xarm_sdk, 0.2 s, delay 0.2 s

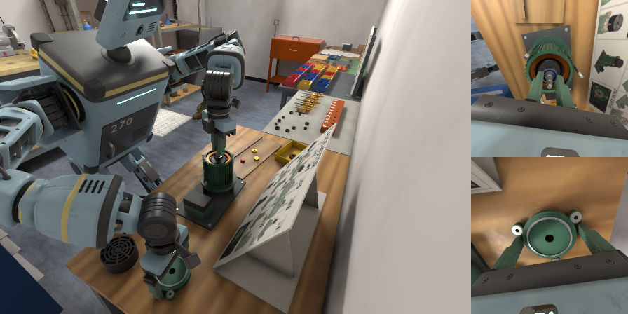R 562 -325 14, 1 1 -100, 11 -99 0, 104. L 500 -4 173, 0 -2 -100, 92 -38 0, 23. Base. Camera 821 -518 579, -37 73 -58, 88 47 4
right.set_servo_cartesian([561.8, -324.6, 13.6, -179.8, -0.4, 6.4])
right.set_gripper_position(805)
left.set_servo_cartesian([499.7, -4.3, 172.6, 179.8, 1.0, 67.6])
left.set_gripper_position(175)
base.move(0.0, 0.0, 0.0)

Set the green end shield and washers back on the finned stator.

right.set_servo_cartesian([561.7, -324.5, 17.1, -179.8, -0.4, 6.4])
right.set_gripper_position(624)
left.set_servo_cartesian([499.8, -4.2, 179.0, 179.9, 1.0, 67.6])
left.set_gripper_position(244)
base.move(-0.1, 0.1, 0.0)
